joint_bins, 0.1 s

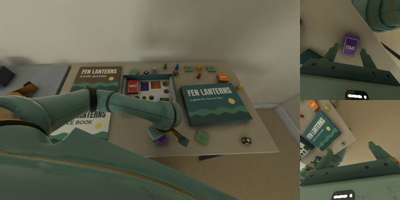R joints 113 -9 81 65 29 136 71, 531 -439 392, 0 0 -100, 0 -100 0, 110. L joints 48 19 -79 122 96 -136 17, 281 36 48, 1 1 -100, -82 57 0, 67. Torso joints 341. Base. Camera 129 25 563, 49 20 -85, 37 -93 0

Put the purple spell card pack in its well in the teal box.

128 128 128 128 128 128 128 255 124 128 128 125 121 131 123 156 128 128 128 128
